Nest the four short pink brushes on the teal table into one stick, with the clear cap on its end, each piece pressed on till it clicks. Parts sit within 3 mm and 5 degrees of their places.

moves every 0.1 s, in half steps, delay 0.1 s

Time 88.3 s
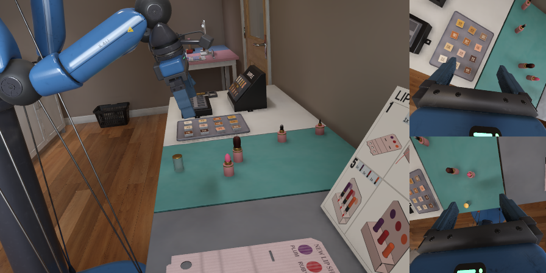C522 R483555437521596519499519402094e396527416 L475563538551585511534491406094e369530513

hold
B500500496
B499502485
B498504471
B497505458
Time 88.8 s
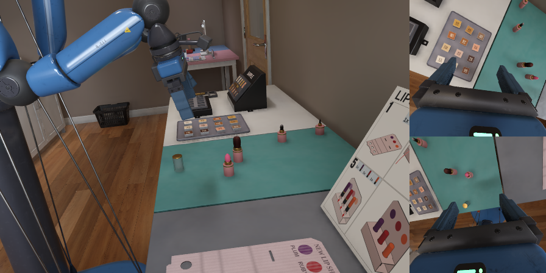C522 R481555432521596518494519402094e393527415 L478563533551585508530491405094e371530513

B496506447
B496507438
B496508432
B496508429
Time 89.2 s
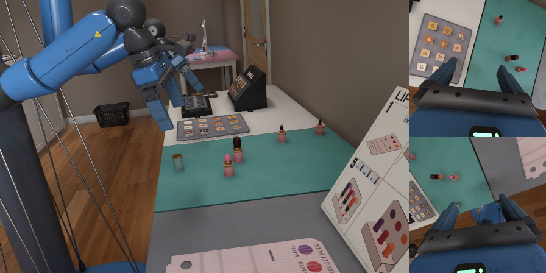C522 R471555413524596513476519405094e382527412 L487563513552585499511491401094e378530513

B495508430
B496508433
B496507439
B497506448
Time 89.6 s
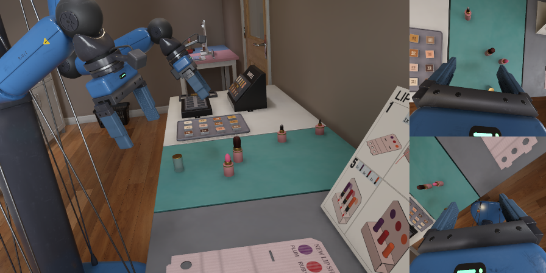C522 R456555394527596508457519412094e369527412 L492563489550585488491492401094e386530512

B497505460
B498503473
B499501487
hold
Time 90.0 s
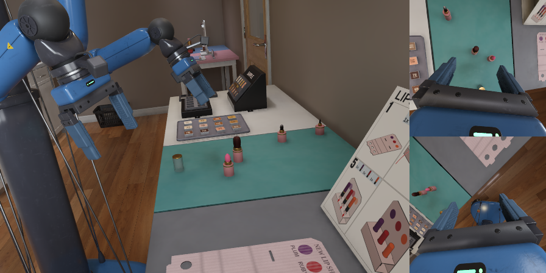C522 R448555387527596506449519416094e363527413 L493563479549585484482492402094e389530511

hold
hold
hold
R502498500499500496500 L515508508502494498497
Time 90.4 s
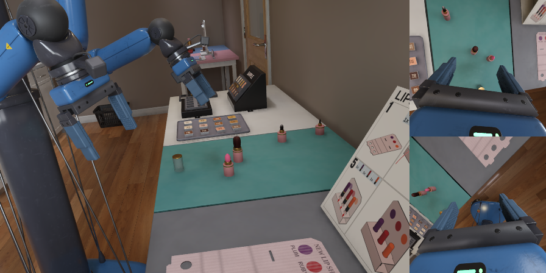C522 R448555387527596506449519416094e363527413 L493563479549585484482492402094e389530511

R504498499499502494500 L537520517501488496491
R506500497497504490500 L556532524503482495500
R508500497496504486500 L571542530505478493484
R510498497496506484500 L582546535505474491500
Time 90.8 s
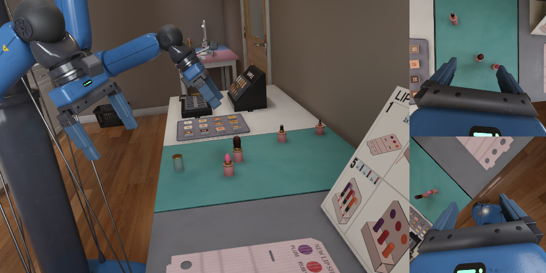C522 R449555387534594503449522417094e360528414 L505570484554584492494495400078e396531508

R511498494495506480500 L584548537505472491493
R512498496495506479500 L582546537505472491500
R510496497495508480500 L582546539505472491494
R509496495495506480500 L582546539505472491500
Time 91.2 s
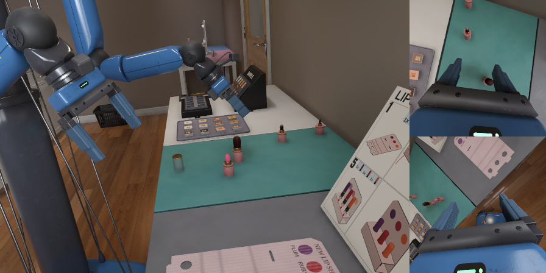C522 R452554386548588498448526419094e354530417 L523581492559580507515498401065e410532505

R509496495495506480500 L582546537505472491494
R508498497495506482500 L578546535505474491500
R508498497496504486500 L571542532505476493497
R506498497497504490500 L556532526503480495500
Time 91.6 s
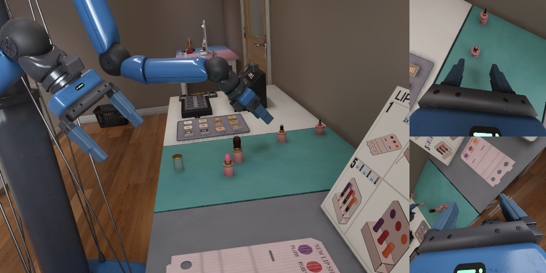C522 R454554385558581493449530420094e349531419 L541591500561576522535500406056e428529501

R504498499499502492500 L539520519503486495500
R500500500499500496500 L520510509
L504502501
hold
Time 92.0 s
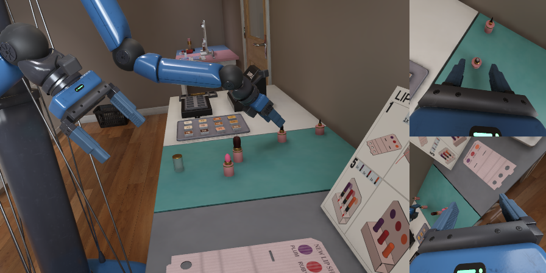C522 R454554385561579492449531420094e348531419 L546594503561575527540500408056e435527500

hold
hold
hold
Re502506500 Le498506500
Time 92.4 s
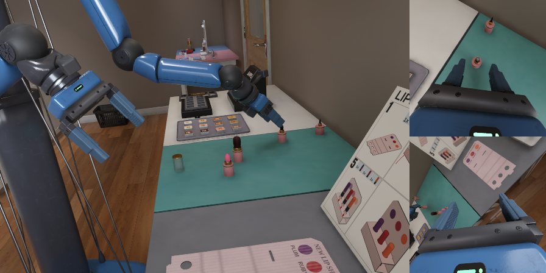C522 R454554385561579492449531420094e348531419 L546594502561575527540500408056e435527500

R500498500e504512499 Le496514501
Re506516497 Le494518501
Re506518497 L500496500e494520501
Re508520497 Le494524501
